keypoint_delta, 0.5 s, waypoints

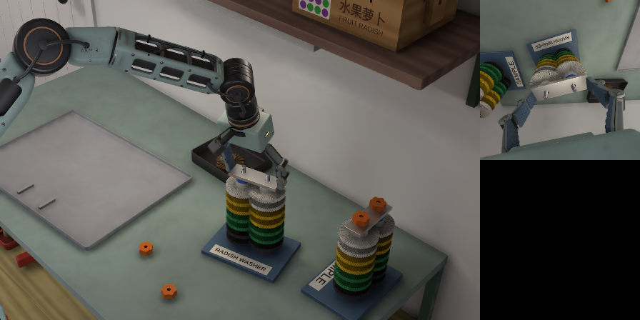R 37 900 1168, 15 96 24, -86 1 50, 115. Base. Camera 1116, 0 59 80, 100 0 0

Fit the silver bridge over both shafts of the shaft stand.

R500502500520500488480500512 B500500500
